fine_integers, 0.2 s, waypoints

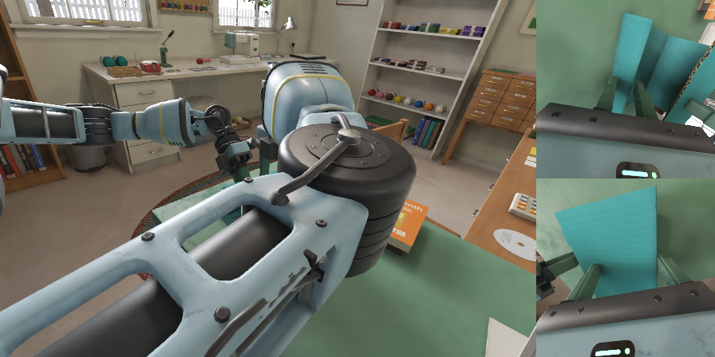R 581 44 118, 1 0 -100, -1 -100 0, 87. L 584 158 31, -2 -72 -69, -1 -69 72, 29. Base. Camera 245 -307 429, 56 64 -52, 78 -62 7
58089,4405,11840,31413,-90,112,8745,58433,15824,3093,23359,-243,-140,2885,0,0,0

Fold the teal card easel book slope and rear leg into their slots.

58094,5611,9377,30622,-68,89,8101,58374,15670,3085,23355,-259,-125,2879,16,23,1
